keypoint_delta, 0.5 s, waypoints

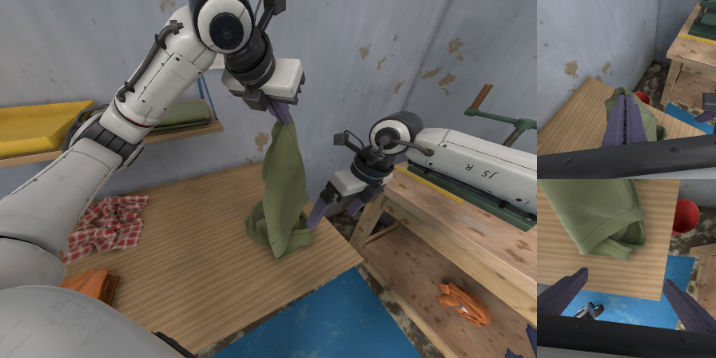R 172 372 320, -14 98 15, 91 7 41, 128. L 39 144 431, 35 67 66, 88 1 -47, 2. Base. Head 26 37. Camera 1382, 0 61 80, 100 0 0

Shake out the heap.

R500500500 L510422500496484519486484519 B500500500
